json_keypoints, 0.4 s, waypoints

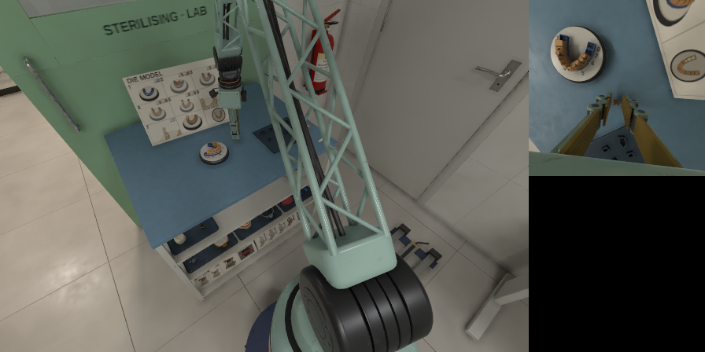R 825 -233 46, 0 0 -100, 81 -59 0, 27. Base. Camera 43 165 761, 52 -37 -77, -58 -81 0
{"arm": {"points": [824.9, -233.2, 165.6, 805.6, -219.1, 45.7, 843.6, -246.8, 45.5]}, "base": [0.0, 0.0, 0.000]}

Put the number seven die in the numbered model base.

{"arm": {"points": [824.7, -233.0, 156.6, 805.9, -219.0, 36.6, 843.8, -246.9, 36.6]}, "base": [0.0, 0.4, 0.000]}
